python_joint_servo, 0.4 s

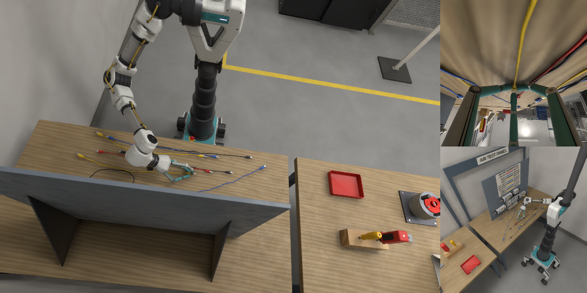R joints 27 32 -42 95 82 -71 -128, 500 -18 814, -8 73 -68, -92 21 33, 12, tips 0 -10 199, 8 9 198, -13 8 199. Torso joints 456. Base. Camera 911 23 1964, -45 7 -89, -10 99 13
arm.servo_j([0.468, 0.564, -0.735, 1.655, 1.435, -1.234, -2.229])
arm.gripper.move(0.012)
arm.move_thumb(0.000, -0.010, 0.199)
arm.move_index(0.008, 0.009, 0.198)
arm.move_middle(-0.013, 0.008, 0.199)
torso.move(0.456)
base.move(0.000, 0.000, 0.000)

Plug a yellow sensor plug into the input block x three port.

arm.servo_j([0.469, 0.563, -0.737, 1.654, 1.434, -1.236, -2.227])
arm.gripper.move(0.000)
arm.move_thumb(0.000, -0.002, 0.197)
arm.move_index(0.002, -0.004, 0.194)
arm.move_middle(-0.014, 0.007, 0.199)
